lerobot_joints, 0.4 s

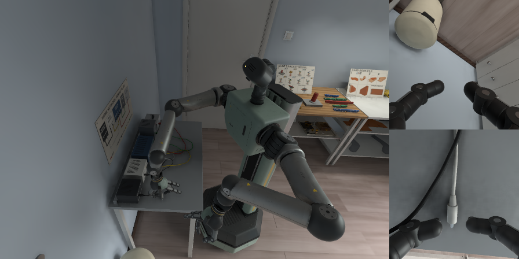R joints 92 -1 -119 64 -63 20 -17, 570 21 22, -9 6 -99, -99 8 10, 23, tips 0 -21 129, 23 102 129, 0 20 131, -23 100 131. L joints 110 70 -116 133 -73 -25 75, 475 344 138, 42 11 -90, -26 97 -1, 22, tips 0 20 145, 23 -102 129, 0 -19 146, -23 -102 129. Torso joints 675. Base. Camera 683 653 1016, -33 -71 -63, -92 38 5
{"right_j1.pos": 92.4, "right_j2.pos": -1.3, "right_j3.pos": -118.8, "right_j4.pos": 63.8, "right_j5.pos": -63.4, "right_j6.pos": 20.4, "right_j7.pos": -16.9, "right_grip.pos": 19, "right_thumb_x.pos": 0.0, "right_thumb_y.pos": -21.4, "right_thumb_z.pos": 129.4, "right_index_x.pos": 23.0, "right_index_y.pos": 102.4, "right_index_z.pos": 129.3, "right_middle_x.pos": 0.0, "right_middle_y.pos": 19.8, "right_middle_z.pos": 130.6, "right_ring_x.pos": -23.0, "right_ring_y.pos": 100.3, "right_ring_z.pos": 131.2, "left_j1.pos": 109.9, "left_j2.pos": 70.5, "left_j3.pos": -116.3, "left_j4.pos": 133.5, "left_j5.pos": -73.2, "left_j6.pos": -25.4, "left_j7.pos": 74.9, "left_grip.pos": 17, "left_thumb_x.pos": 0.0, "left_thumb_y.pos": 20.4, "left_thumb_z.pos": 144.7, "left_index_x.pos": 23.0, "left_index_y.pos": -102.4, "left_index_z.pos": 129.2, "left_middle_x.pos": 0.0, "left_middle_y.pos": -18.9, "left_middle_z.pos": 146.1, "left_ring_x.pos": -23.0, "left_ring_y.pos": -102.2, "left_ring_z.pos": 129.2, "t1.pos": 675.1, "forward.pos": 0.0, "left.pos": 0.0, "turn_left.pos": 0.0}

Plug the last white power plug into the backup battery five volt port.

{"right_j1.pos": 92.0, "right_j2.pos": -1.3, "right_j3.pos": -119.0, "right_j4.pos": 63.8, "right_j5.pos": -63.0, "right_j6.pos": 20.0, "right_j7.pos": -17.1, "right_grip.pos": 18, "right_thumb_x.pos": 0.0, "right_thumb_y.pos": -20.9, "right_thumb_z.pos": 128.9, "right_index_x.pos": 23.0, "right_index_y.pos": 102.4, "right_index_z.pos": 129.4, "right_middle_x.pos": 0.0, "right_middle_y.pos": 18.8, "right_middle_z.pos": 130.1, "right_ring_x.pos": -23.0, "right_ring_y.pos": 103.7, "right_ring_z.pos": 127.9, "left_j1.pos": 109.9, "left_j2.pos": 70.5, "left_j3.pos": -116.3, "left_j4.pos": 133.5, "left_j5.pos": -73.2, "left_j6.pos": -25.4, "left_j7.pos": 74.9, "left_grip.pos": 17, "left_thumb_x.pos": 0.0, "left_thumb_y.pos": 20.2, "left_thumb_z.pos": 144.7, "left_index_x.pos": 23.0, "left_index_y.pos": -102.2, "left_index_z.pos": 129.4, "left_middle_x.pos": 0.0, "left_middle_y.pos": -18.3, "left_middle_z.pos": 146.1, "left_ring_x.pos": -23.0, "left_ring_y.pos": -101.9, "left_ring_z.pos": 129.7, "t1.pos": 675.1, "forward.pos": 0.0, "left.pos": 0.0, "turn_left.pos": 0.0}
